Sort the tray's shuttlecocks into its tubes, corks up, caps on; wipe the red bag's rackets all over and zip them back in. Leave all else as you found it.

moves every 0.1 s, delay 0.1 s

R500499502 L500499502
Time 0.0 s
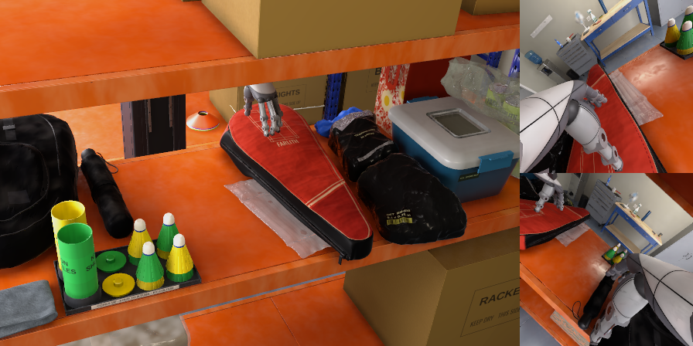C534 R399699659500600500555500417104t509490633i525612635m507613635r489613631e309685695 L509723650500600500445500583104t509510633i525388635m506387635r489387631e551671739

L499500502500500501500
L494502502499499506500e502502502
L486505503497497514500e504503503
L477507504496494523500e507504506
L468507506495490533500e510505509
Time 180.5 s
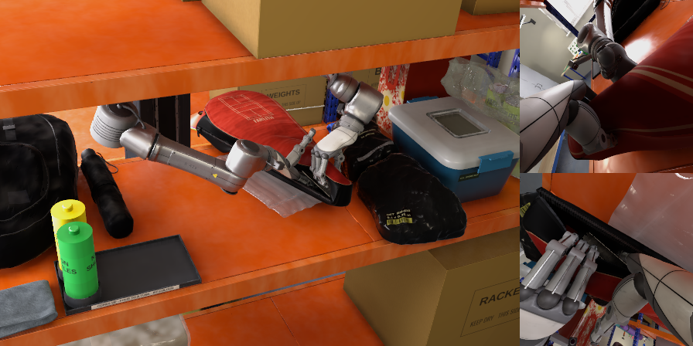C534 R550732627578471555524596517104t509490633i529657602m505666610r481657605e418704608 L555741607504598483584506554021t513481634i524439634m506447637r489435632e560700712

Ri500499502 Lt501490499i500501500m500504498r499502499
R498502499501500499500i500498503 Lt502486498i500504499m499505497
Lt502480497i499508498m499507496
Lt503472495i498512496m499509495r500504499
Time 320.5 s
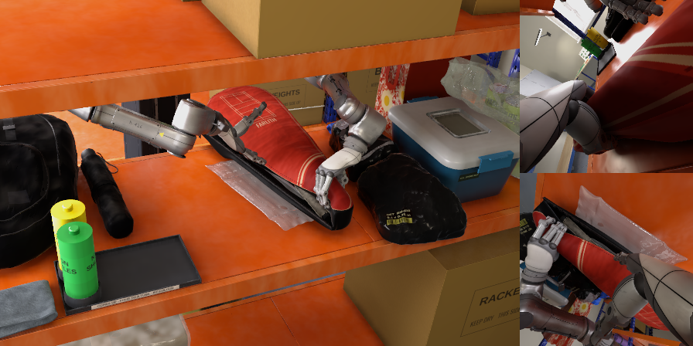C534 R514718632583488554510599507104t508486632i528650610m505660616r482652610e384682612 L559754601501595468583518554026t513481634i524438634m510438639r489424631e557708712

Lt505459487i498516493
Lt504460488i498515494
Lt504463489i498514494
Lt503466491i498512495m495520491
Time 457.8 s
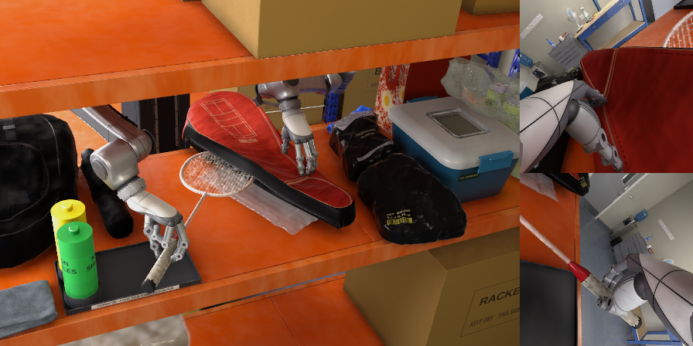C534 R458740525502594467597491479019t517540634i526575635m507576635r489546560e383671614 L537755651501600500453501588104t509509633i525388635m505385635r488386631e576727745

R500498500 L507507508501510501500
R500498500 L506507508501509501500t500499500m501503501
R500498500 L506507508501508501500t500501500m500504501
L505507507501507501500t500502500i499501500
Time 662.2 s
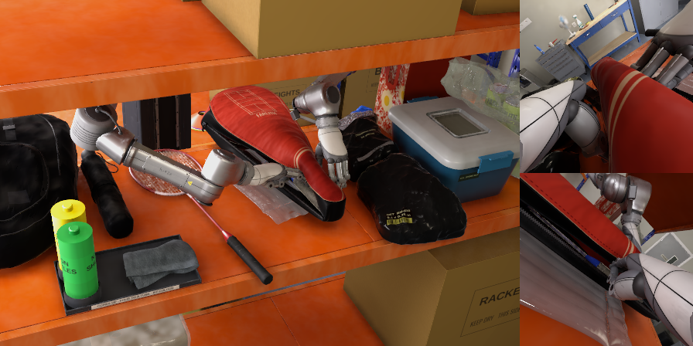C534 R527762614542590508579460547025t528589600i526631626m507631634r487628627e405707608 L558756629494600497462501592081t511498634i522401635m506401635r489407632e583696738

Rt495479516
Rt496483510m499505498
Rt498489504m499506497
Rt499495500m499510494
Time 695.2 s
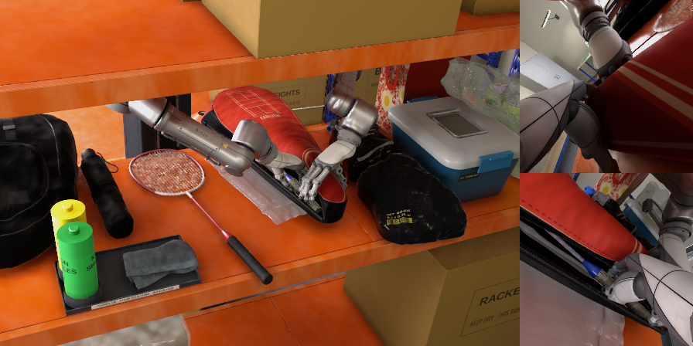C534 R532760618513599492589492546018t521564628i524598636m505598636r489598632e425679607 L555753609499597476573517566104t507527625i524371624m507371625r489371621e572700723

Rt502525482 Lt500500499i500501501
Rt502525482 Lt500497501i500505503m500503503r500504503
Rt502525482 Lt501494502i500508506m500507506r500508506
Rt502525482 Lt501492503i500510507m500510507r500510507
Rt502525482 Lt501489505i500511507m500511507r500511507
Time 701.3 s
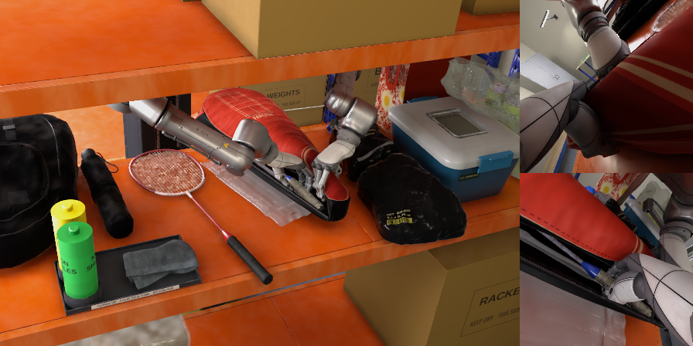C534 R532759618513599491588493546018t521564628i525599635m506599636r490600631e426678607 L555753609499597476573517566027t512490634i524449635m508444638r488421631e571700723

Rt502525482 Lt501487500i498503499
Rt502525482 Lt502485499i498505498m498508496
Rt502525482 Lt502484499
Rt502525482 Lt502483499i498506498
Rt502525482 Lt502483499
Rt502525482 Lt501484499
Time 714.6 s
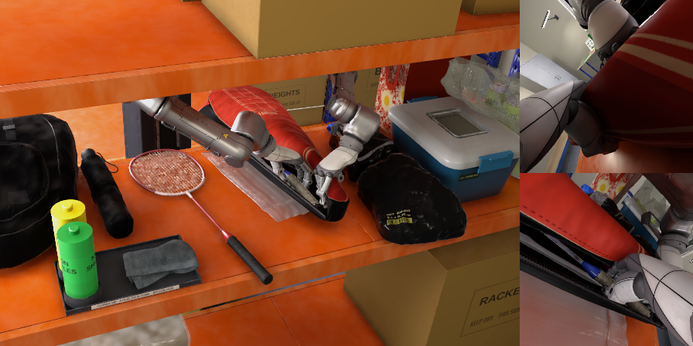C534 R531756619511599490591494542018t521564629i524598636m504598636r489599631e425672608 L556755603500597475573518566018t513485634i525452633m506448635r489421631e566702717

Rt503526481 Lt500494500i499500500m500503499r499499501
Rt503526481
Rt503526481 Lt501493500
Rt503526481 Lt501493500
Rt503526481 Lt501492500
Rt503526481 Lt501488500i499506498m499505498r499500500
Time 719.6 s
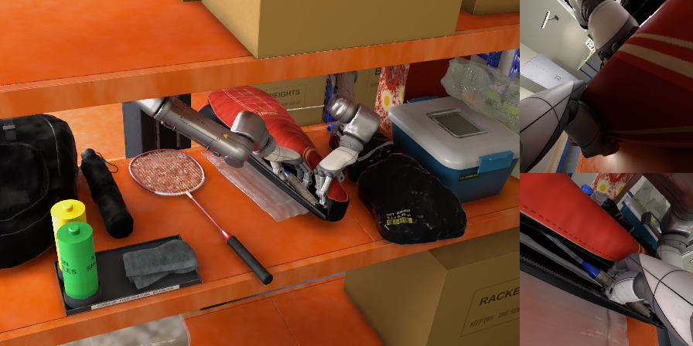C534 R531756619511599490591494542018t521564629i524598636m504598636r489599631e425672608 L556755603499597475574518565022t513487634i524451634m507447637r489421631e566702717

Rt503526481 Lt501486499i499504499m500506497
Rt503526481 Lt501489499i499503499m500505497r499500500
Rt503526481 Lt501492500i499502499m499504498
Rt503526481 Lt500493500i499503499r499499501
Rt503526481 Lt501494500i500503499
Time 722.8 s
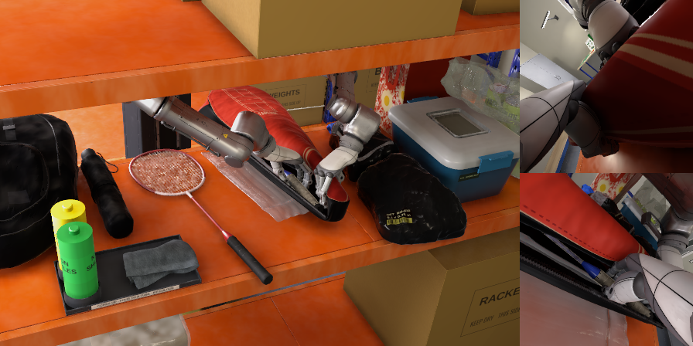C534 R531756619511599490591494542018t521564629i524598636m504598636r489599631e425672608 L556755603499597475574518565025t512489634i525447635m507447636r489421631e566702717

Rt503526481 Lt501487500r500501500
Rt503526481 Lt501487500
Rt503526481 Lt501489500m500504498
R498497506500497493500t503526481 Lt501491500i499503499r499500500
R497498506502497488500t503526481 Lt501492500i499502499
R495499506503497485500t503526481 Lt501493500m500503498
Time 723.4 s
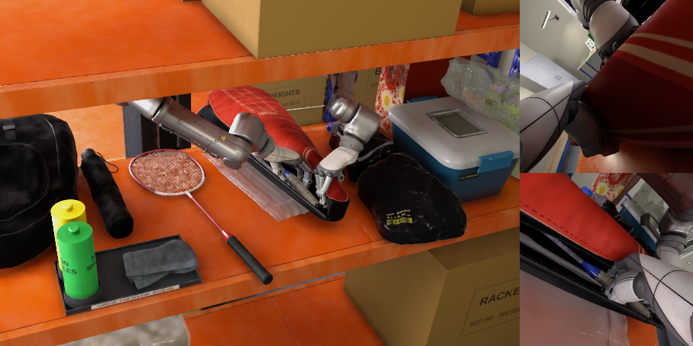C534 R531757619515599492590490542018t521563629i524598636m504598636r489599631e424674607 L557755604499597475574518565025t512489634i526448635m507447637r490421631e566702717

R494499506504497483500t503526481 Lr499499501
R494499505504497483500t503526481 Lt501490500r499499501
R495499504503497484500t503526481 Lt502484499i498506498m499505498r499500501
R496499503502498488500t503526481 L503501502t502479499i497508497m499507497
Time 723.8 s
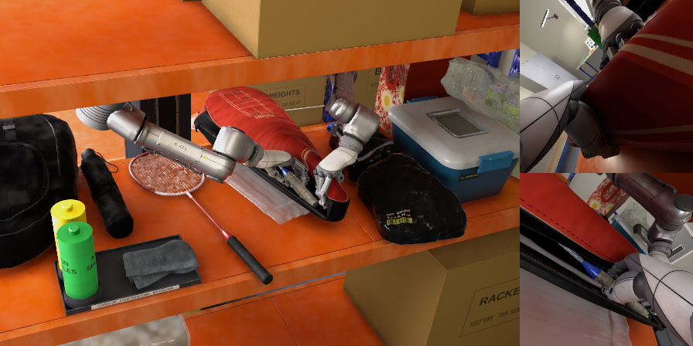C534 R530757620534594499585470542018t521564629i524598636m505598637r489599631e412690606 L556755603500597475573517566028t512492634i525448635m507446637r489420631e566702717

Rt503526481 Lt502476498i497509496m499507496
Rt503526481 Lt502478498
Rt503526481 Lt502481498i498507497
Rt503526481 Lt501483499m499506497
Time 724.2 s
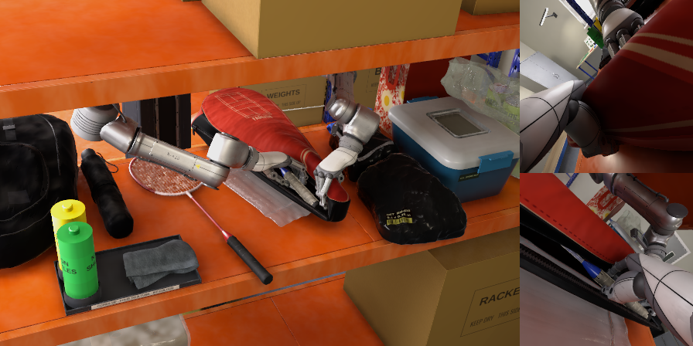C534 R530758620540592500583464543018t521563629i524598636m505598637r489599631e407699607 L557755603500597476573516566022t512488634i524451634m507447636r489419632e565701716

Rt503526481 Lt501484499i499505498
Rt503526481 Lt501485499i499505498m499505497
Rt503526481 Lt501485499
Rt503526481 Lt501486499
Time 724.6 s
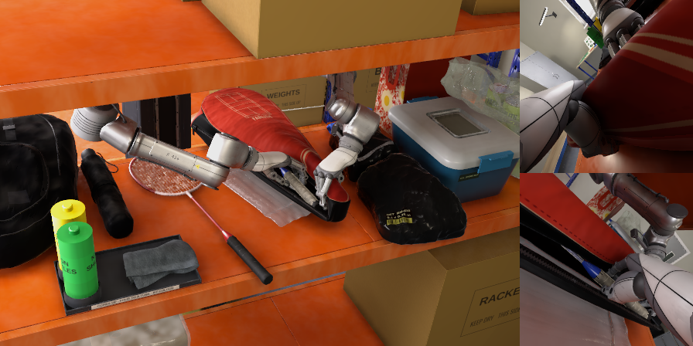C534 R530757620540592500583464543018t521563629i524598636m505598637r489599631e407699607 L557755603501597476573516566023t512488634i525450634m506447636r489419632e565701716

Rt503526481 Lt501486499m500505498
Rt503526481 Lt501485499
Rt503526481 Lt501483499m500506497
Rt503526481 Lt501483499
Rt503526481 Lt501484499
Rt503526481 Lt501484499m499506497
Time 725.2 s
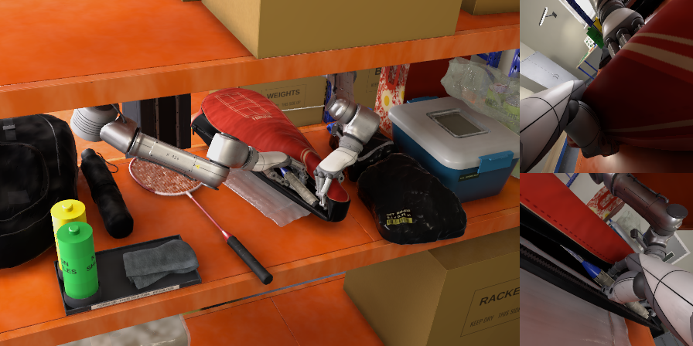C534 R530757620540592501583463543018t521564629i524598636m505598637r489599631e407699607 L557755603501597476573516566024t512489634i525449634m507447636r489419632e565701716

Rt503526481 Lt501485499
Rt503526481 Lt501485499
Rt503526481 Lt501485499
Rt503526481 Lt501485499
Rt503526481 Lt501484499
Rt503526481 Lt501484499
Rt503526481 Lt501484499
Rt503526481 Lt501484499
Rt503526481 Lt501484499
Rt503526481 Lt501484499
Rt503526481 Lt501484499
Rt503526481 Lt501484499
Rt503526481 Lt501484499
Rt503526481 Lt501484499
Rt503526481 Lt501484499
Rt503526481 Lt501484499
Rt503526481 Lt501484499
Rt503526481 Lt501484499
Rt503526481 Lt501484499
Rt503526481 Lt501484499
Rt503526481 Lt501484499
Rt503526481 Lt501484499
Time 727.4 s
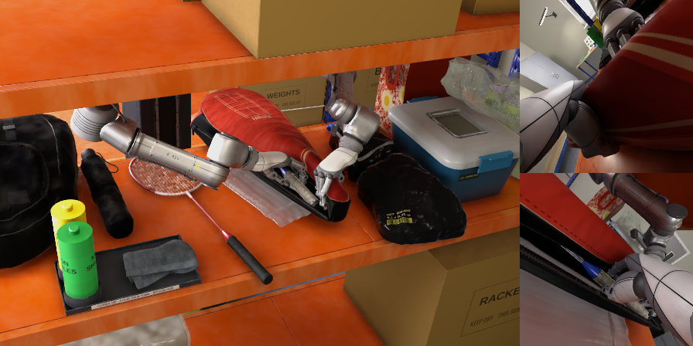C534 R530757620540592501583463543018t521564629i524598636m505598637r489599631e407699607 L557755603501597476573516566024t512489634i525449634m507447636r489419632e565701716

Rt503526481 Lt501484499
Rt503526481 Lt501484499
Rt503526481 Lt501484499
Rt503526481 Lt501484499
Rt503526481 Lt501484499
Rt503526481 Lt501484499
Rt503526481 Lt501484499
Rt503526481 Lt501484499
Rt503526481 Lt501484499
Rt503526481 Lt501484499
Rt503526481 Lt501484499
Rt503526481 Lt501484499
Rt503526481 Lt501484499
Rt503526481 Lt501484499
Rt503526481 Lt501484499
Rt503526481 Lt501484499
Rt503526481 Lt501484499
R498496503498500498500t503526481 Lt501484499
R497494502t503526481 Lt501484499
R496492501498500498500t503526481 Lt501484499
R495491500497501498500t503526481 Lt501485499
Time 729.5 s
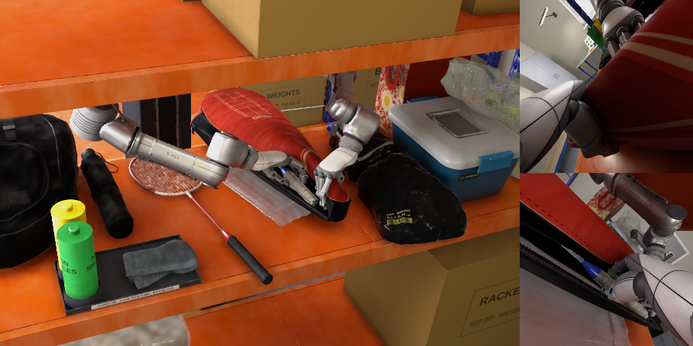C534 R530757620540591500583464543018t521564629i524598636m505598637r489599631e406699607 L557755603500597476573516566024t512489634i525449634m507447636r489419632e565701716

R493491500497502497500t503526481 Lt501485499
R492492500t503526481 Lt501485499
R492494500499501498500t503526481 Lt501484499r500503499
R495495500499501498500t503526481 Lt501484499
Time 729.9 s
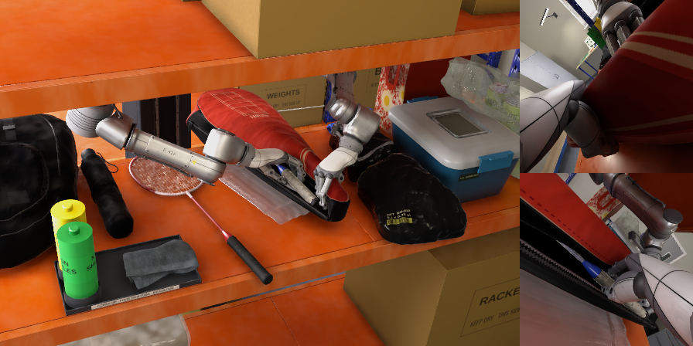C534 R528755619541591497583464542019t521563629i525598636m506598637r489600631e404696607 L556755603500597476573516566024t512488634i525449635m507446637r489419632e565701716

Rt503526481r499493500 Lt501485499
Rt503526481 Lt501485499r500502499
Rt503526481 Lt501486499
Rt503526481 L503501502500500499500t501486499
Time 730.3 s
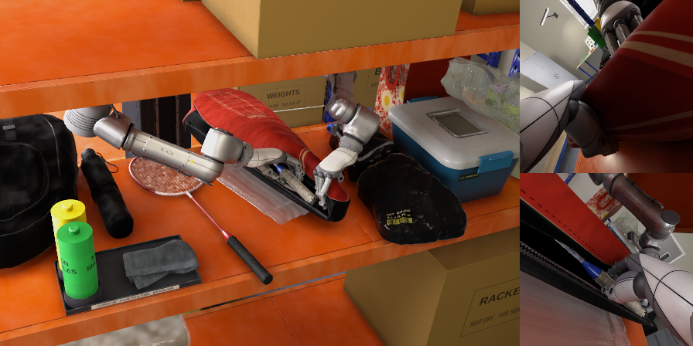C534 R527754619542591497583464542019t521563629i525598636m506599637r489600631e403696607 L556755603500597476573516566023t512487634i525449635m507446637r489419631e565701716

Rt503526481 L503503502502500497500t501486499r500501500
Rt503526481 L502504501503500496500t501486499
Rt503526481 L502504501504500495500t501487499
Rt503527481 L502505501504500494500t501487500
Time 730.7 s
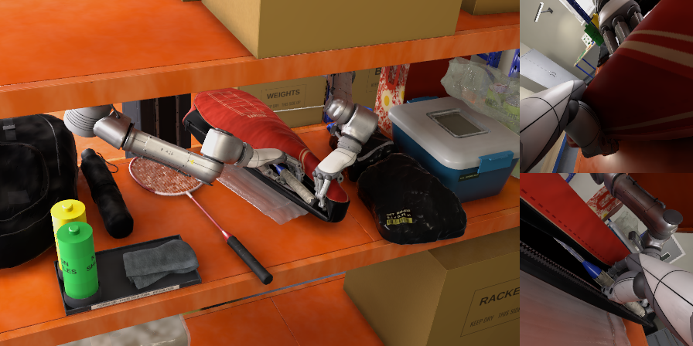C534 R527755619542591496583464542019t521563629i525597636m506598637r489600631e403696607 L556756603504598479574512567023t512487633i525448635m507446637r489418631e564700715

Rt503527481r500492500 L503505501504500494500t501487500
Rt503527481 L503506501504499494500t501487499
Rt503527481 L502506501505499494500t501489499i498506498m499506497
Rt503527480r500492500 L502506501t501491499i499505498m499505497r499501500
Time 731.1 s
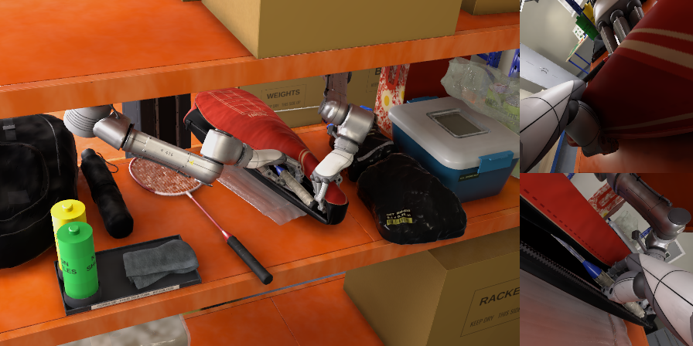C534 R527755618541591496583464542019t521563629i525597636m506598637r489599631e403697607 L557757602511598484575502567022t513486634i525448635m507446637r489417631e561698712

Rt503528480 L502505502502499497500t500493500i499505498m500504498
Rt503528480r500492500 Lt500494500i499505498
Rt503528480 Lt500495501i498504499r500501500
Rt503528480 Lt500495500i498503499m499503499r500501500
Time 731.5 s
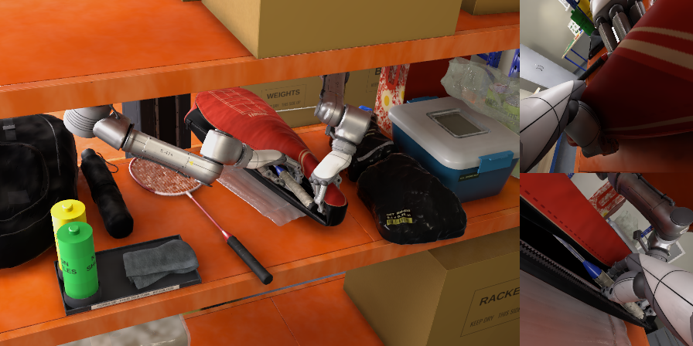C534 R527755618541591497583464541019t521562630i525596636m506597637r488597631e403697607 L557758602515598486574498567023t512487634i526447635m507447636r489417632e560697711

Rt503528480 Lr500501500
Rt503528480 Lt501492500i498505498
Rt503529480 Lt501488499i498508497m500505497
Rt503529480 L502503502t501483499i497510496m500506496r500502499
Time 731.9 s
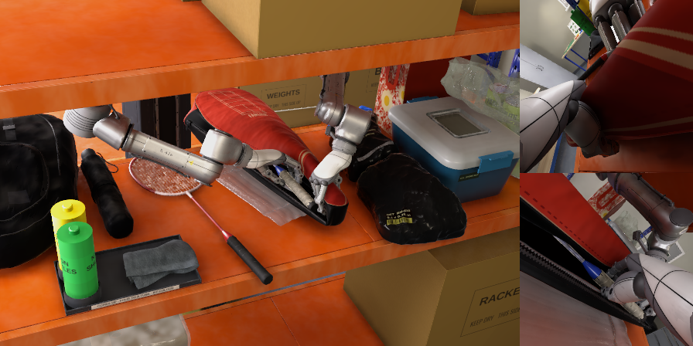C534 R527755618542591496583463541019t521561630i525596636m506597637r488597631e403697607 L557758602515598486575498567027t512489634i526445636m506447637r489416632e560697710

Rt503529480 Lt502480498i497511496m499507496r500503499
Rt503529480 Lt501481498
Rt503529480 Lt501485499i498508497r500502500
Rt503529480 Lt500491500i498506498m500504498
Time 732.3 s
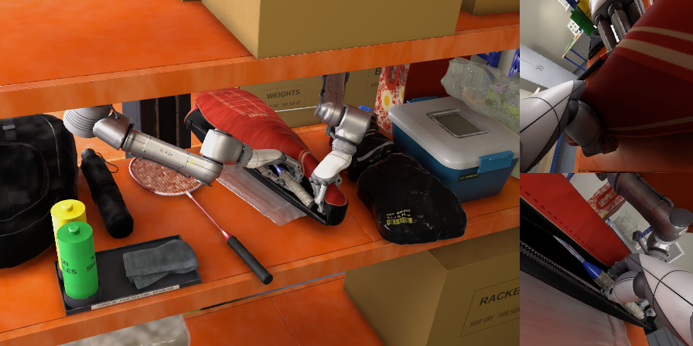C534 R527755618542591496583463541019t521561630i525596636m506597637r488597631e403697607 L557758602515598486575498567018t513483633i525449635m506448636r489417631e559697710

Rt503529480 Lt500494500i498505498m500503498
Rt503529480 Lt500495500i498504499m500502499
Rt503529480 Lt500496500i499504499
Rt503529480 Lt500496500i499504499r499500500
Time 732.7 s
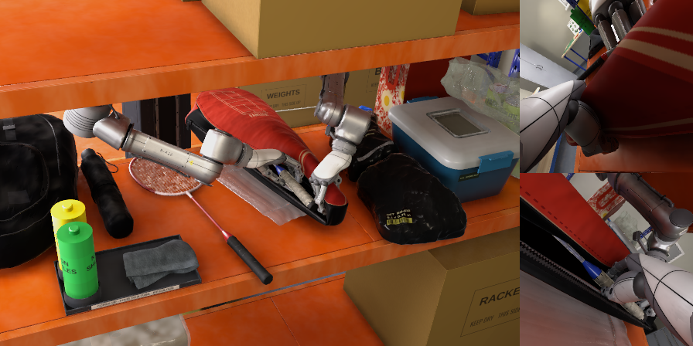C534 R527755619542591496583463541019t521561630i525596636m506597637r488597631e403697607 L557758602515598487574498567021t513485634i525447635m506448636r489417631e559697710

Rt503529480
Rt503529480 Lt501495500m500503499
Rt503529480 L502502503499499502500t501492500
Rt503529480 L502502503496499506500t501487499i498508497m500505497r500501500e500507500
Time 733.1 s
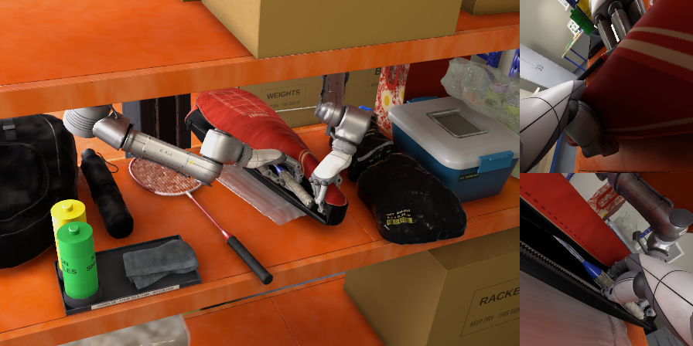C534 R527755619542591496583463541019t521561630i525596636m506596637r488597631e403697607 L557758602515598486575498567026t512488634i526446636m507447637r489416631e559697710

Rt503529480 L503502504493500509500t501484499i497509497m499506497r500502500
Rt503529480 L504501504491500511500t501483499i497510497
Rt503529480 L505501504491499511500t501485499m499506497
Rt503528480 L505501504492499510500t501487499i498507497m500505497r500502500
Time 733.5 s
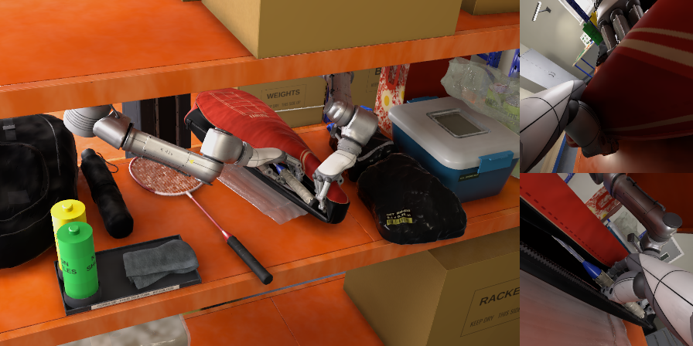C534 R527754619542591496583463542019t521562630i525596636m506597637r488598631e403696607 L557757602502597478574514566022t513486634i525449635m506447636r489417632e562701714

Rt503528480 L504502503494500507500t501488499
Rt503528480 L503502503495500504500t501486499i498506498
Rt503528480 Lt501485499r499502499
Rt503528480 Lt501484499r499503499
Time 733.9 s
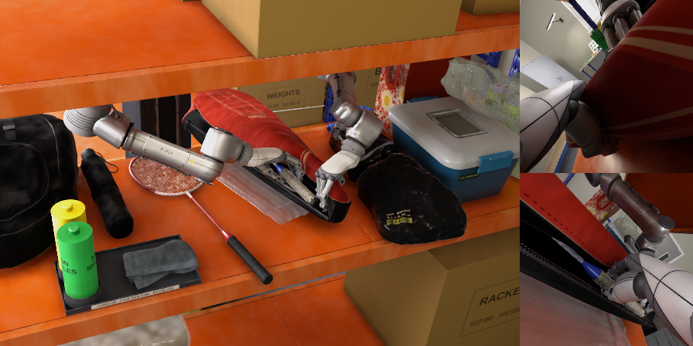C534 R527754619542591496583463542019t521562630i525596636m506598637r489599631e403696607 L557757602495596473572521566023t512487633i526447635m507448636r489418632e564704716

Rt503528480 Lt501486499
Rt503528480 Lt501487499i498508497m499504498r500502500
Rt503528480 L504501503t501490500i499502499m499498500r500499500
Rt503528480 L505500504t500499501i502481503m500484502r500492500
Rt503528480r500492501 L506500505t499507501i501462502m500465502r499484500
Rt503528480 L507500506t499508500i501459499m500462500r499485500
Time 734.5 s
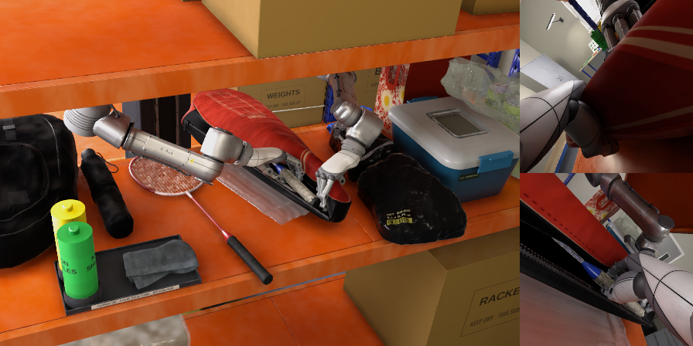C534 R527754619542591496583463542019t521562630i525596636m506598637r489599631e403696607 L557757603496596473572521566031t512489634i527441637m507443637r489416632e564704716

Rt503528480 L505499505t499507500i497470495m500467498r499489499
Rt503528480 L503497504t499505499i496477493m498474496r499495499
Rt503528480r500493500 L502495503498499502500i496479494m498474495r498501500
Rt503528480 L502495503t500501500i496481495m498474495r498506501
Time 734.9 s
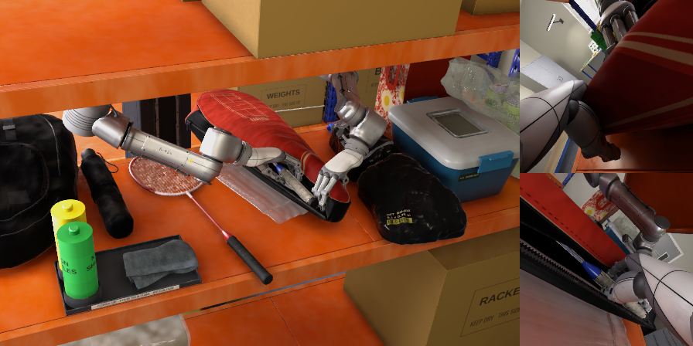C534 R527753618542590496583463542019t521562630i524596636m506597636r489598631e402696607 L559757604495596473573522565071t511498634i526409636m507413636r490393630e566704717

Rt503528480 L503494503t500499501i498482496m499476496r498510502
Rt503528480r500492500 L503494503i499484497m499479496r498513502
R500501504t503528480 L503494503t500498500i499486498m500480497r498515502
Rt503528480 L503494503r497518502
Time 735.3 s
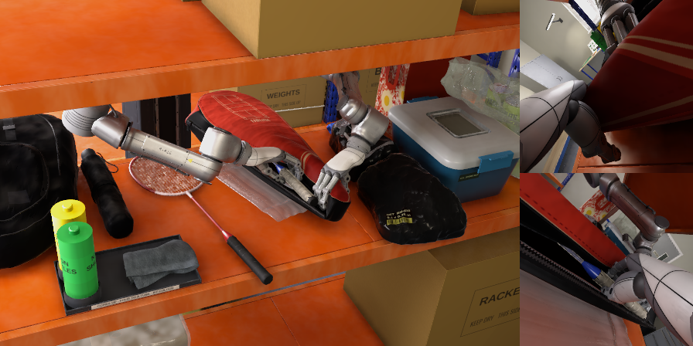C534 R527753618543590496583462542018t521562630i524596636m506597636r488598631e402696607 L561756605495596474573521565081t511498634i521399633m505402634r490389629e566704718

Rt503528480 L503493503i500490499m501482498r497519502
Rt503528480 L503491503i501492500r497521502
Rt503528480 L502486502i502493500m502484498r497522502e502495501
Rt503528480r500492501 L501481500i502495500m502484498r497523502e501492499
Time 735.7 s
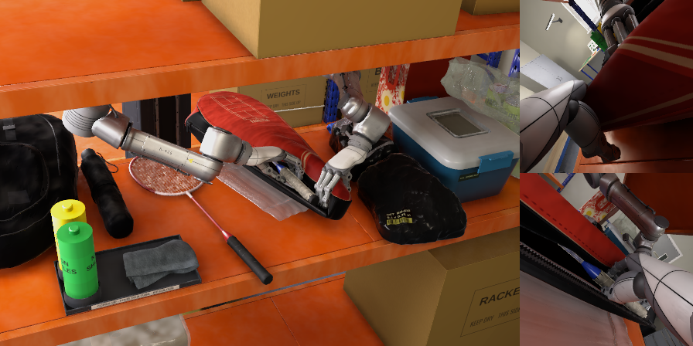C534 R527753619543590496582462542019t521562629i525597636m506597636r488599631e402696607 L562755606496597474573521565083t511497634i521395634m505400634r490391630e567703719

Rt503528480 L500477499i503496499r497523501e500493498
Rt503527481 L500475498i503496499m503483498r496523501e499493498
Rt503527481r500492501 L500475499i504495499r496522500e500492498
Rt503527481r500492501 L500475499i504494500m503483499e500491499
